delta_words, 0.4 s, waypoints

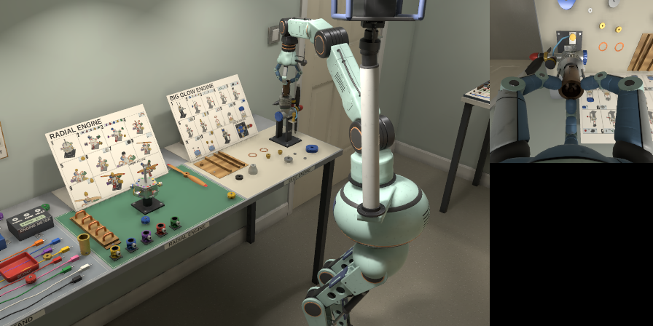R 198 786 2190, -1 100 1, -96 0 -27, 32, tips 0 -24 132, 21 12 131, -21 12 131. Base. Camera 1871, 1 48 88, 100 -2 0

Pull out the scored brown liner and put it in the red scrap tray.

R left 7 up 61 near 11 ccw 1 close 15t500510495i487493492m512493493 B500500500
